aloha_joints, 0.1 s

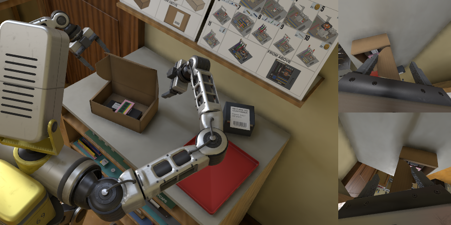R joints 102 36 -89 73 -60 70 -79, 568 -98 174, 17 59 -79, -87 -29 -41, 87. L joints 104 54 -90 83 118 -71 102, 544 212 175, 27 -56 -79, 90 -15 41, 87. Torso joints 296. Base. Camera -213 -483 929, 63 29 -72, 49 -87 7
[1.810, 0.941, -1.564, 1.451, 2.067, -1.237, 1.786, 0.79, 1.785, 0.622, -1.560, 1.274, -1.048, 1.214, -1.382, 0.79, 0.296, 0.000, 0.000, 0.000]

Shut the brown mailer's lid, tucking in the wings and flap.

[1.809, 0.927, -1.559, 1.499, 2.047, -1.206, 1.834, 0.79, 1.792, 0.613, -1.565, 1.327, -1.070, 1.179, -1.326, 0.79, 0.296, 0.000, 0.000, 0.000]
